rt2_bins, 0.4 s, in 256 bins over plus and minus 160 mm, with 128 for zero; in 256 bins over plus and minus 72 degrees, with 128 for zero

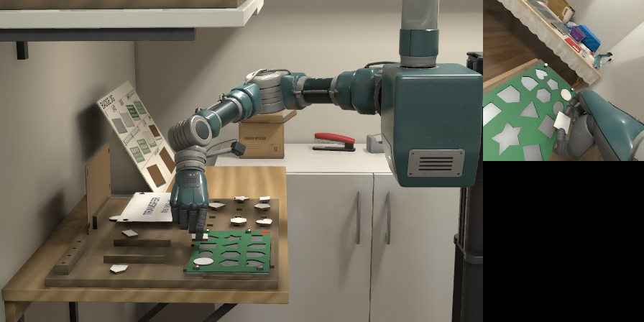R 486 25 48, 0 0 -100, -10 100 0, 16, tips 17 25 107, 17 68 108, 7 45 63, -10 43 56, -22 42 51. Base. Camera 331 1579 571, 4 -97 -23, -100 -4 -1

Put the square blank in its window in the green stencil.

0 119 119 119 128 128 121 251 128 128 128 128 128 128 128 128 128 128 128 128 128 128 128 128 128 128
